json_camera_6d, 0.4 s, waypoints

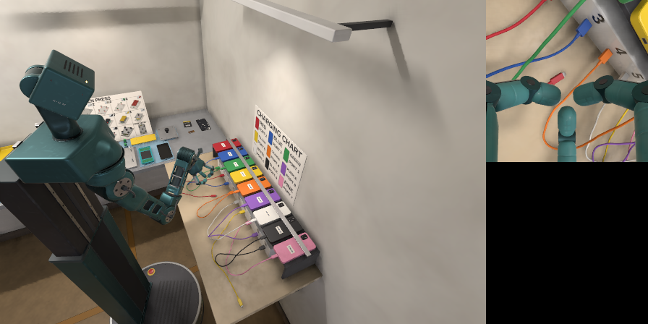R -185 85 1241, 45 59 66, 61 34 -72, 15, tips 0 -16 136, 14 8 136, -14 8 137. Base. Camera 1016, 3 -74 -67
{"arm": {"position": [-0.185, 0.085, 1.241], "rotation": [0.652, -0.729, 0.207, 0.607, 0.339, -0.719], "gripper": 0.015, "thumb": [0.000, -0.016, 0.136], "index": [0.014, 0.008, 0.136], "middle": [-0.014, 0.008, 0.137]}, "base": [0.000, 0.000, 0.000]}

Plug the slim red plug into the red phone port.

{"arm": {"position": [-0.186, 0.167, 1.282], "rotation": [0.742, -0.649, 0.168, 0.516, 0.393, -0.761], "gripper": 0.015, "thumb": [0.000, -0.016, 0.136], "index": [0.014, 0.008, 0.136], "middle": [-0.014, 0.008, 0.137]}, "base": [0.000, 0.000, 0.000]}
